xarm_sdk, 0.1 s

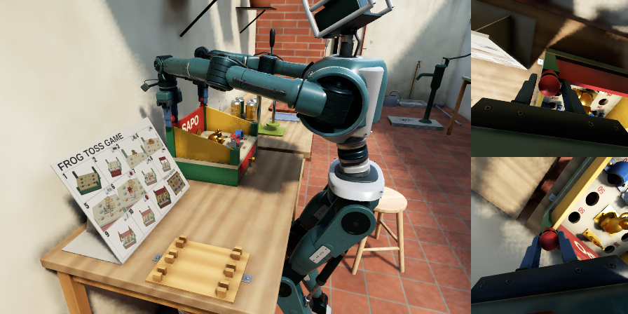R 638 -258 242, 1 0 -100, -82 57 -1, 32. L 615 74 231, -4 -2 -100, 8 -100 1, 46. Base. Camera 44 1018 563, 29 -87 -40, -95 -32 1
right.set_servo_cartesian([638.1, -257.7, 242.1, -179.6, 0.5, -124.8])
right.set_gripper_position(248)
left.set_servo_cartesian([615.3, 74.4, 231.0, 179.3, 2.1, 4.5])
left.set_gripper_position(357)
base.move(0.0, 0.0, 0.0)

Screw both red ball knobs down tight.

right.set_servo_cartesian([637.0, -257.1, 242.2, -179.8, 0.4, -125.0])
right.set_gripper_position(0)
left.set_servo_cartesian([616.0, 72.6, 232.1, 179.3, 2.1, 32.0])
